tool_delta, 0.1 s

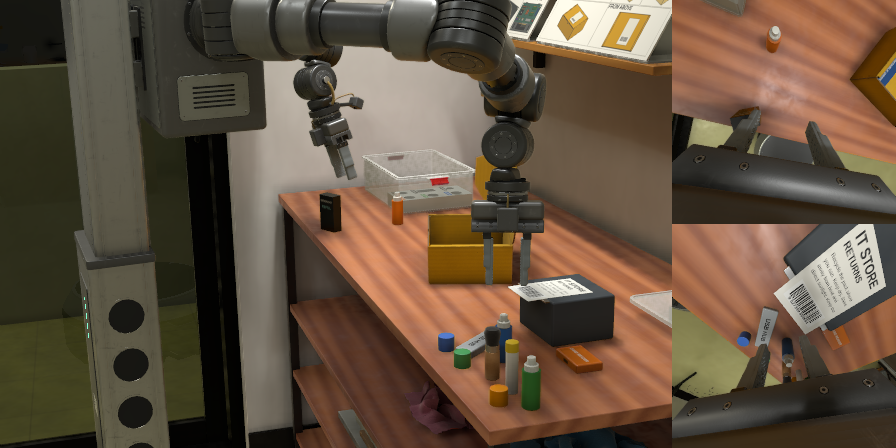R 252 515 1537, -3 98 -17, 99 0 -14, 42. L 4 484 2208, 28 96 -4, 33 -13 -93, 64. Base. Camera 1406, -1 26 96, 100 3 0

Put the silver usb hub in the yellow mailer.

R509518504494499469500 L499500500500500500500 B500500500
